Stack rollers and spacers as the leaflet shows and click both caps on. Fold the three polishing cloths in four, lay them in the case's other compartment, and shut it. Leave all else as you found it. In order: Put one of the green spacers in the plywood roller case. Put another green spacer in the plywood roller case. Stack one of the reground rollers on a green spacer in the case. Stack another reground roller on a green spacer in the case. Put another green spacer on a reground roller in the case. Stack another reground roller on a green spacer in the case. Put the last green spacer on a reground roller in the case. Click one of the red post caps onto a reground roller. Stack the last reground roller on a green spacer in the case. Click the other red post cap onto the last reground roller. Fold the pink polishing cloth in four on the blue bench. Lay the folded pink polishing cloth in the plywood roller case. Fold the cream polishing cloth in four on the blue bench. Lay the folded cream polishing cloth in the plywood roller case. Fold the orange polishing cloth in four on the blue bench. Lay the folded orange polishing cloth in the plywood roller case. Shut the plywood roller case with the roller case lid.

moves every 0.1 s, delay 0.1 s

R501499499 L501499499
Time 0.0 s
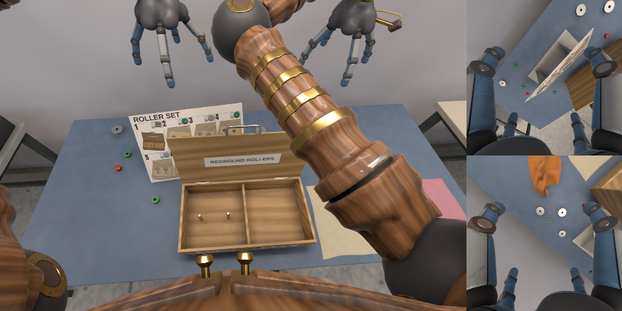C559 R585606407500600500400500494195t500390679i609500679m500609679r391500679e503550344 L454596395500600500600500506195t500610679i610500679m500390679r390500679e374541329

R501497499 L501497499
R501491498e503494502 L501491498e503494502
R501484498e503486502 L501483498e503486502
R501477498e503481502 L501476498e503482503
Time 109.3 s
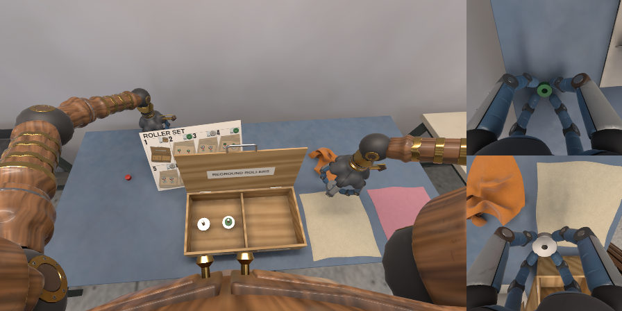C559 R602694330500600499434500425047t500467679i535500678m500534679r467501679e666561275 L399727417500600500575500434035t500527679i528500679m500473679r471500679e381600330

Rm497483493r518499492 Lt500495500i494500500m500506500r505500500
Lt500500499i494500500m500501500r505500500
L500500498500500500500t500498499i497500499m500503499r502500499
Lt500493497i492500495m500509495r508500496
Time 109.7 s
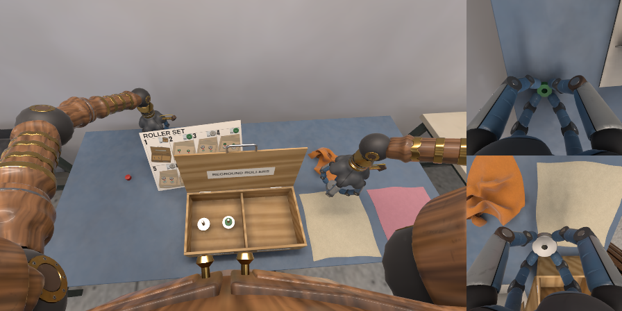C559 R602694330500600499434500425047t500467679i534500678m500534679r467500679e666561276 L399727417500600500575500434028t500524680i524500680m500477680r476500680e381600330

Lt500489495i486500492m501516492r514500492
Lt500488494i483500491m501519490r517500491
hold
hold
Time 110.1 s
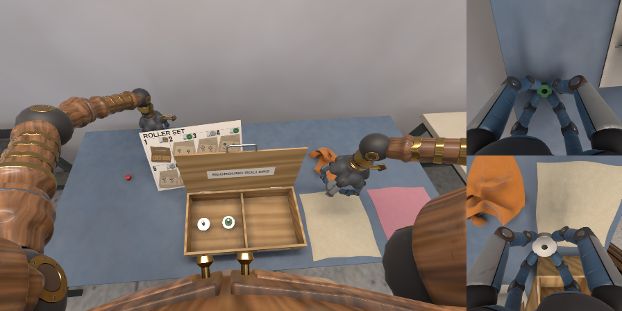C559 R602694330500600499434500425047t500467679i534500678m499534679r467500679e666561275 L399727417500600500575500434026t500523679i522500679m500478679r477500679e381600330

hold
L499493498r516499492
L498484498
L497475498
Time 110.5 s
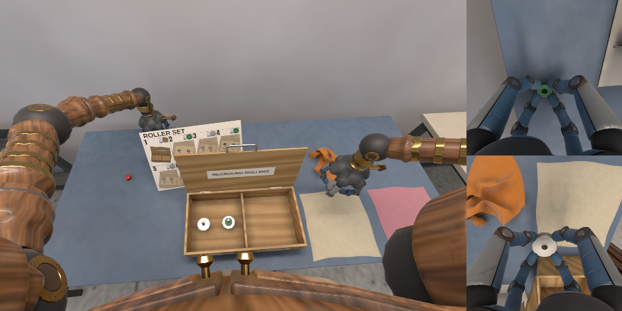C559 R602694330500600499434500425047t500467679i534500678m499534679r467500679e666561275 L399725417500600500575500434025t500523679i522500679m500478679r477500679e381599330

L495470497
L485469496
L473472495
L463478495
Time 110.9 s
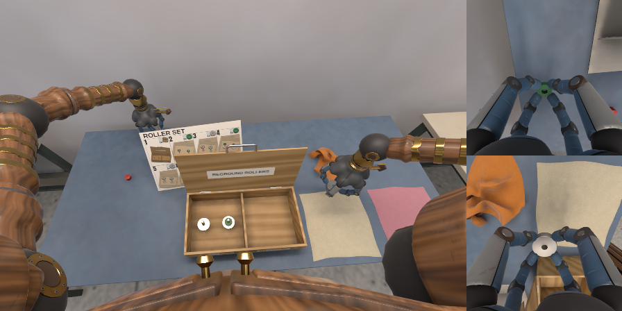C559 R602694330500600499434500425047t500467679i534500678m499534679r467500679e666561275 L395713416499600500575501434025t500523679i522500679m500478679r477500679e373590328

L455484495
L452486495
R499498499 L453486494
L456487491
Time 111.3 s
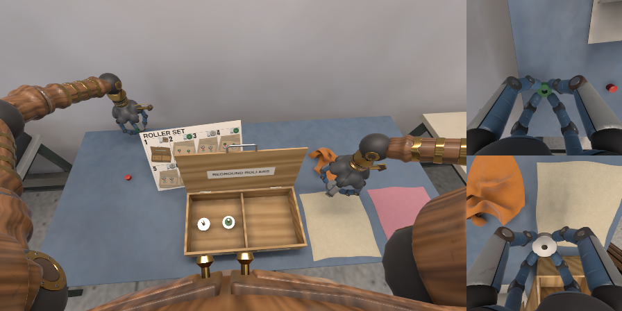C559 R603694330500600499434500425047t500467679i534500678m499534679r467500679e666561275 L376705414500600500575500434025t500523679i522500679m500478679r477500679e365586323

L460488488
L468489482
L476490475
L484492467
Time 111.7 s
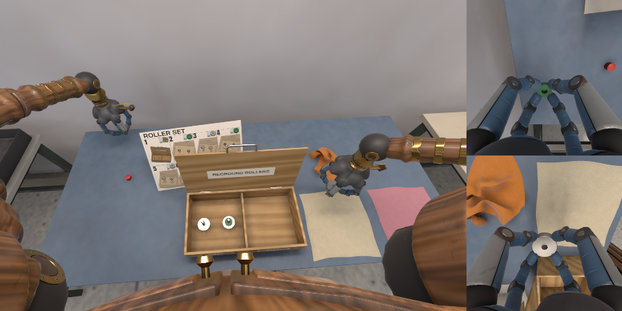C559 R603694330500600499434500425047t500467679i534500678m499534679r467500679e666561275 L360701408500600500575500434025t500523679i522500679m500478679r477500679e357583316

L491493461
Rm499483493 L497494456
L503495452i484501492
L505496451
